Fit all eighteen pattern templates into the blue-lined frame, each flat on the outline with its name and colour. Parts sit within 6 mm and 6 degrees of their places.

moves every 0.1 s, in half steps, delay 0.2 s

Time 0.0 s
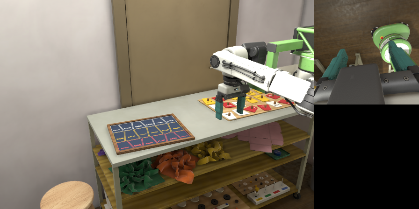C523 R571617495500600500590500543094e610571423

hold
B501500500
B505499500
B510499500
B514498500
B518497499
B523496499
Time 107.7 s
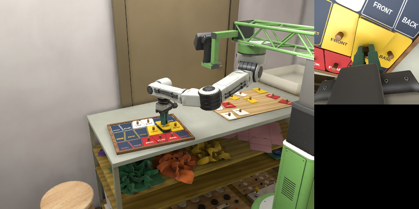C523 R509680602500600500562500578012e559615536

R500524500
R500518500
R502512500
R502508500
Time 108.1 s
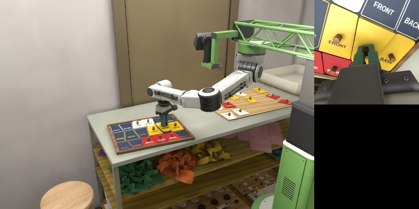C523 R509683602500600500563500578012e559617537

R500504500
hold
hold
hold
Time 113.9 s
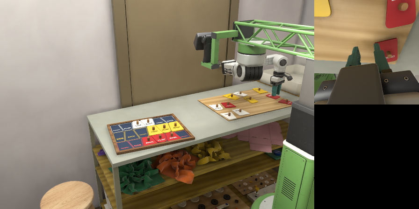C523 R705674687499600499580501560033e624624693

R546514495500502498500e542500494
R524510498e520500497
hold
hold
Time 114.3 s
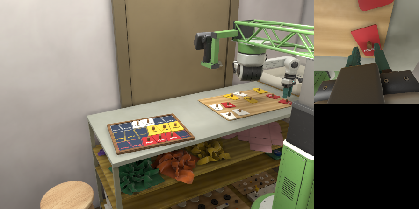C523 R721677685500600500581500559033e640624692

hold
R500500500
hold
R500500498
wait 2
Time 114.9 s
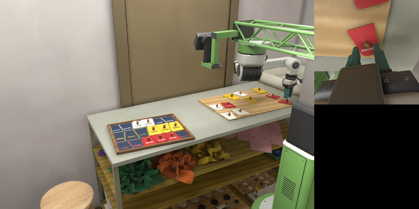C523 R723678685500600500581500559033e640624692

hold
R498510500
R498520500
R498528500
R500530500
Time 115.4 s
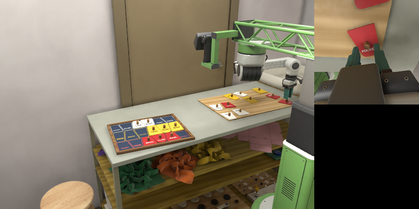C523 R722680685500600500581500559033e640625692

R500524500
R500514500
R500508500
hold
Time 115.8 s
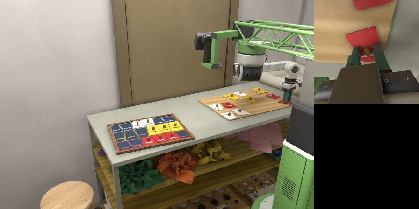C523 R722685685500600500581500559033e640628691

hold
R500498500
hold
hold
R500500500500500500467
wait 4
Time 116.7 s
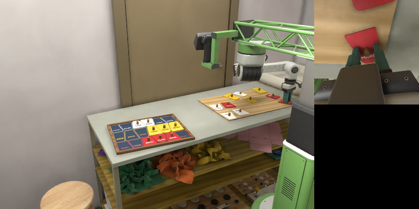C523 R722686685500600500581500559033e640629691

hold
hold
hold
hold
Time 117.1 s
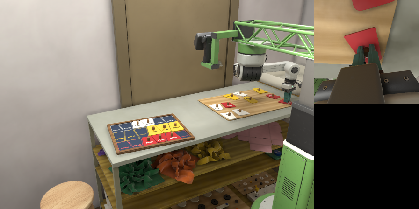C523 R722686685500600500581500559012e640629691

hold
R500488500
R498474500
R490460501
R479454505500502500500e481470511
R453454511
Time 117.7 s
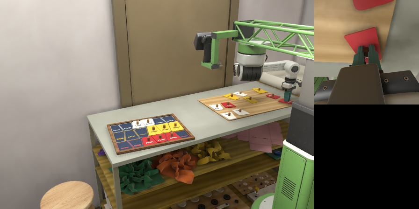C523 R722683685500600500581500559012e640628691

R426462517500504500500
R404476521500504500500
R396490522500506502500
R394498520500506502500e396500494
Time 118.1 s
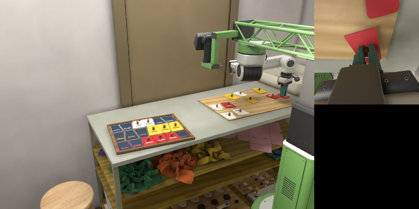C523 R713674687501600500582499557012e630623693

R393500516498506500500e393500486
R391500513498504500500e396498479
R390500511500504502500
R392498506500506502500
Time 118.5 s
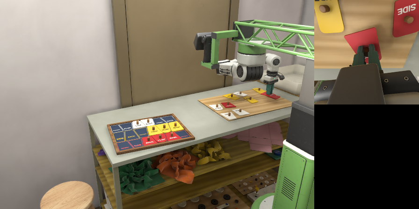C523 R690673692501600500584499554012e608624692

R391498504500506500500
R391500500500506500500e399496450
R392500496
R394500492498504502500
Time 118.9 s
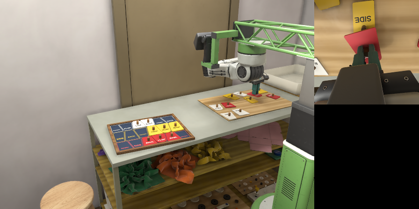C523 R666673693501600500586499550012e585624685

R393500488498506502500
R392498482500506500500e409496419
R393498478500506500500e412490412
R395500473e419488407
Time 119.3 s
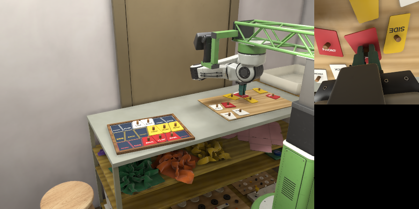C523 R643673692500600500588500547012e564624671

R396500467498504502500
R397498461500506500500
R401498458500506500500
R402500454500504500500e452488382
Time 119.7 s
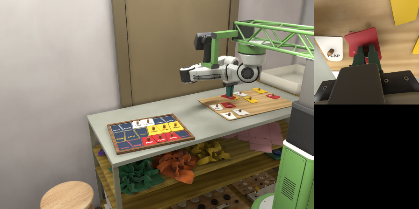C523 R620673686500600500590500544012e546622651

R405500448498506502500
R408500441
R412500439500504500500
R413498434500506500500e487484362
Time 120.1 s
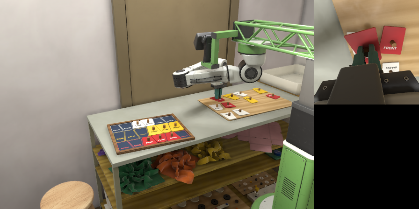C523 R599673676500600500592500540012e535620625

R417498430500506500500e500478365
R420500425498506500500
R424500423498506500500
R429498418
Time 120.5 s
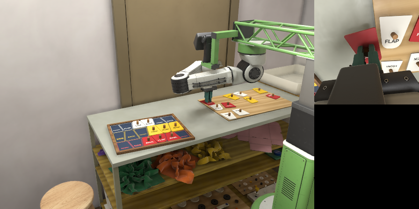C523 R580673662500600501593499536012e532618595

R433498415500504502500
R436500413500506502500
R438500410500506500500e561482384
R442500408500506500500e567476395
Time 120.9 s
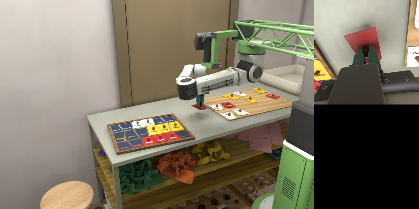C523 R565673645500600500594500533012e539615566

R444498407500506500500
R447498405498506500500
R449500405498504500500
R455502402500504500500
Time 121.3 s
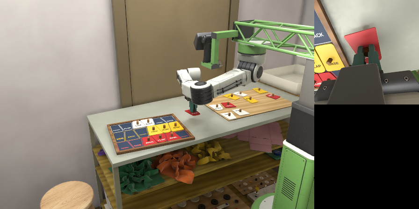C523 R552673625500600501596500529012e553611542

R457504401500506500500
R459510401500506500500e575488446
R461518403498506502500e568494457
R469522414498504502500e558502467
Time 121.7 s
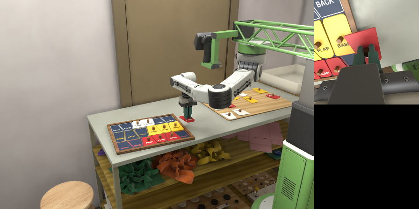C523 R541674604500600500597499525012e570610527

R476524433500504500500
R485520456
R492512477
hold
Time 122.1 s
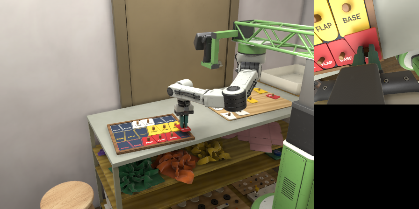C523 R534678586500600500598500522012e582610519

R500502500
hold
hold
hold
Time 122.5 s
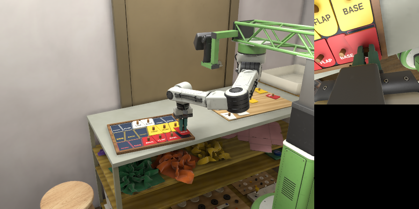C523 R533680583500600500598500521012e584611518

hold
R500510500
R500522500
R500524500
R500518500
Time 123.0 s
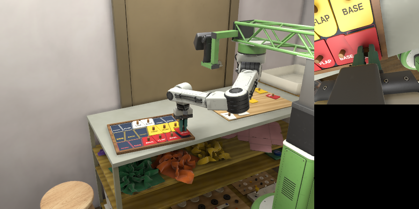C523 R533682583500600500598500521012e584611518

R500512500
R500508500
hold
hold
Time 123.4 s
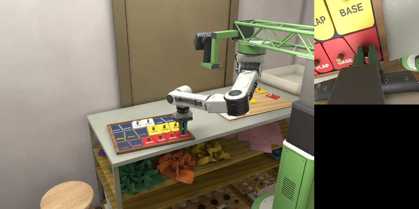C523 R533685583500600500598500521012e584614519

R502502500500500500521
hold
hold
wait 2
R500500500
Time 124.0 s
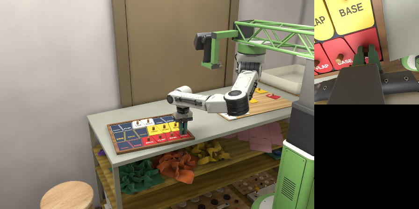C523 R533686583500600500598500521014e584614519

hold
hold
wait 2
R500488500
R500476502
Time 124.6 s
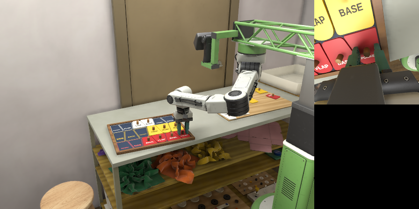C523 R533686583500600500598500521033e584614519

R503462510
R507454521
R517454548e470470513
R527462575
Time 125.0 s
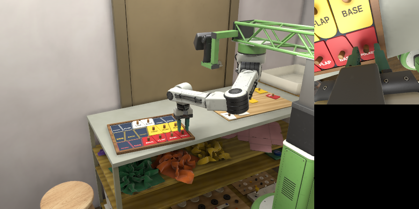C523 R534680584500600500598500521033e584612519

R536478592
R539492599
R544498603
R548498602
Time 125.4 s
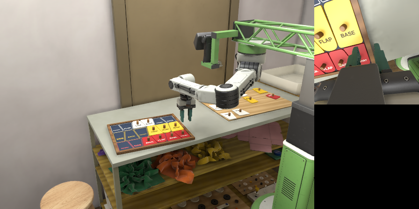C523 R540673600500600500598500521033e574608524

R549500600e418506575
R551500599e418508587
R555500597
R559500594
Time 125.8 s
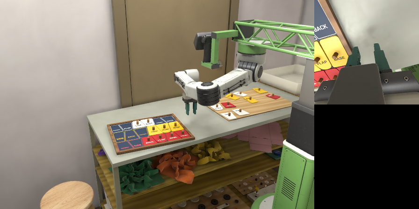C523 R550673622500600500598500521033e557610538

R560500592
R562498592
R566498589e451514629
R570500587e462522633
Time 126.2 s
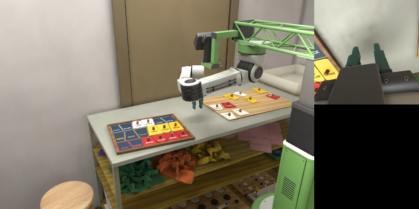C523 R563673642500600500598500521033e541614560

R573500584e474530637
R575500582
R579498579
R582500577
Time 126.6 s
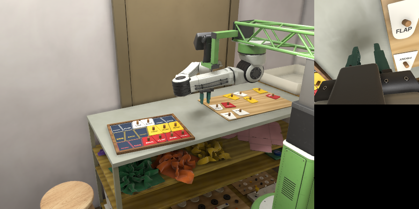C523 R578673661500600500598500521033e533618589

R584500572
R587500570e526504632
R591500565
R592498561
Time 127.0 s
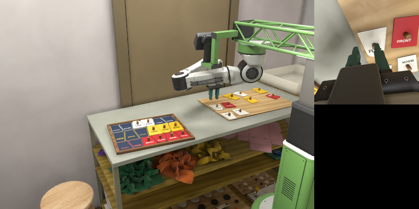C523 R596673677500600500598500521033e534622619

R594498559
R596500556e561502610
R599500552e566496603
R600498548
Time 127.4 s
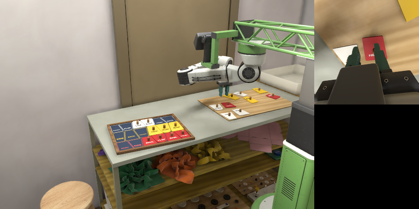C523 R616673690500600500598500521033e544623646

R602498543
R603500539
R605500537e586498574
R606500534e593496569
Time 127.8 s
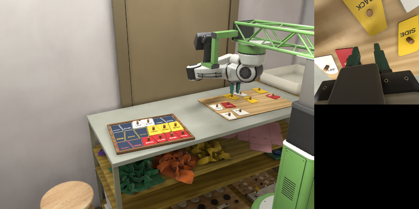C523 R638673700500600500598500521033e560623667

R608500530e592494561
R607500526
R607498524
R608498520
